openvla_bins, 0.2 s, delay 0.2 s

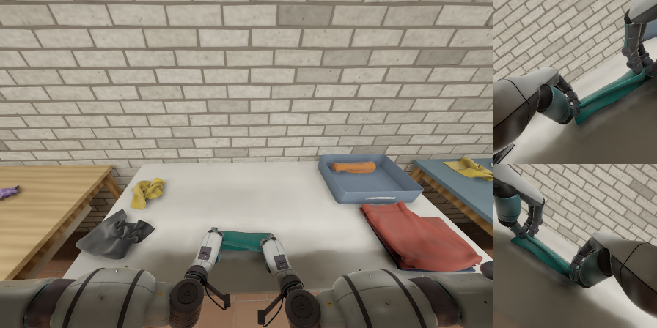R 73 324 660, -12 30 95, -16 -95 28, 0, tips 22 52 151, 30 73 155, 6 69 153. L -107 307 682, 6 30 95, -8 95 -30, 0, tips 22 -52 151, 30 -72 154, 6 -68 153. Base. Head 0 38. Camera 1502, 0 -79 -62

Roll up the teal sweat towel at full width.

128 130 126 133 128 130 0 128 128 128 128 128 128 128 128 128 128 130 124 134 130 128 0 128 128 128 128 128 128 128 128 128 128 128 128 128 128
